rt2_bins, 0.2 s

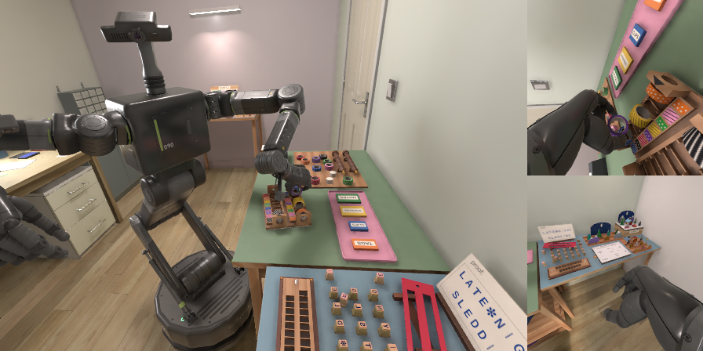R 379 -414 284, 12 45 -88, 97 -26 0, 21, tips 15 21 125, 15 71 125, 6 43 75, -10 40 66, -21 39 60. L 432 231 85, -41 42 -81, -72 -69 0, 24, tips 15 -19 124, 15 -71 125, 7 -45 62, -10 -43 56, -22 -42 51. Base. Camera 847 -412 547, -59 66 -46, 76 64 -6

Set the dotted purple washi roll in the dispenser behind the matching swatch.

0 128 128 128 128 128 128 200 128 128 128 128 128 128 128 128 128 128 128 128 128 128 128 129 128 118 128 128 129 230 128 128 128 128 128 128 128 128 128 128 128 128 128 128 128 128 128 128
